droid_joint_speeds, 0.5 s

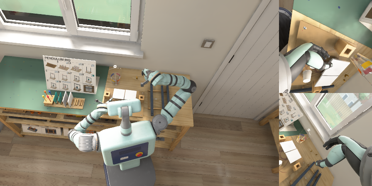R joints 122 84 -41 125 151 -137 123, 381 -200 431, 16 0 -99, 99 0 16, 50, tips 13 8 105, 20 70 105, 5 71 106. L joints 41 30 -38 131 57 -102 -118, 478 20 70, 77 -62 -14, 13 -7 99, 19, tips 13 -25 105, 20 -54 105, 5 -59 106. Torso joints 165. Base. Camera -348 122 1486, 50 -20 -84, -27 -96 7

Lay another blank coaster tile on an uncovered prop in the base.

[-0.01, 0.00, 0.00, 0.01, -0.01, 0.01, 0.00, 0.38, 0.000, 0.000, 0.000, 0.000, 0.000, 0.000, 0.000, 0.000, 0.000, 0.15, 0.03, 0.28, -0.03, 0.72, -0.49, 0.79, 0.79, 0.000, 0.000, 0.000, 0.000, 0.000, 0.000, 0.000, 0.005, -0.001, 0.002, 0.000, 0.000, 0.000]
